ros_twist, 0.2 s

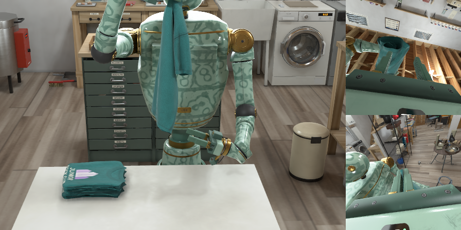R 358 -43 1515, -36 87 -34, 93 38 -1, 4. L 424 8 1016, 2 -93 36, 100 2 0, 56. Base. Camera 2116 -125 1803, -92 4 -38, 4 100 1

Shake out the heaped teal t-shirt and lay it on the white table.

right_twist: {linear: {x: 0.000, y: 0.000, z: 0.000}, angular: {x: 0.00, y: 0.00, z: 0.00}}
right_gripper: {position: 0.003}
left_twist: {linear: {x: 0.037, y: -0.050, z: 0.023}, angular: {x: 0.00, y: 0.00, z: -0.35}}
left_gripper: {position: 0.050}
cmd_vel: {linear: {x: 0.000, y: 0.000}, angular: {z: 0.00}}
